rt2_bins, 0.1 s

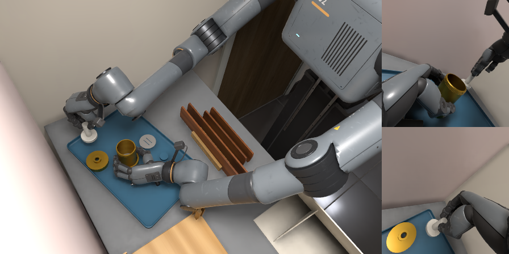R 699 -217 114, -1 -1 -100, 74 -67 0, 12, tips 17 30 124, 24 58 125, 6 58 125, -13 41 58. L 616 -102 50, 17 -91 -37, -98 -19 1, 48, tips 16 -14 123, 26 -78 125, 6 -79 124, -13 -42 57. Base. Camera 723 312 832, -35 -45 -82, -87 47 12

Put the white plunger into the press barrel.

0 123 135 143 128 127 147 255 128 130 127 128 127 127 128 127 127 128 129 127 128 128 128 128 128 128 165 128 128 128 128 128 128 128 128 128 128 128 128 128 128 128
